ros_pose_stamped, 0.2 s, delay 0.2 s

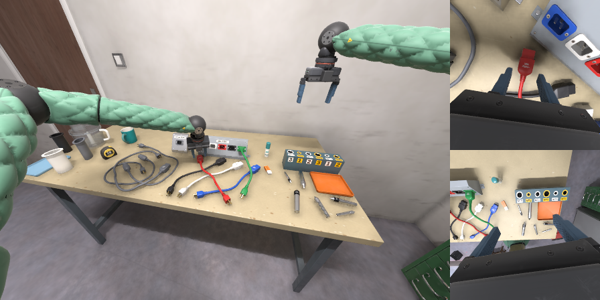R 800 -364 373, 0 0 -100, 0 -100 0, 110. L 838 151 62, 25 6 -97, 25 -97 0, 52. Camera 153 -1 542, 84 1 -55, 1 -100 0
right_pose: {position: {x: 0.7998, y: -0.3638, z: 0.3726}, orientation: {x: -1.000, y: 0.000, z: 0.001, w: 0.000}}
right_gripper: {position: 0.1100}
left_pose: {position: {x: 0.8378, y: 0.1514, z: 0.0616}, orientation: {x: -0.984, y: -0.123, z: -0.128, w: 0.015}}
left_gripper: {position: 0.0519}

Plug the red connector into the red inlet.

right_pose: {position: {x: 0.7998, y: -0.3639, z: 0.3725}, orientation: {x: -1.000, y: 0.000, z: 0.001, w: 0.000}}
left_pose: {position: {x: 0.8440, y: 0.1523, z: 0.0348}, orientation: {x: -0.984, y: -0.123, z: -0.128, w: 0.016}}
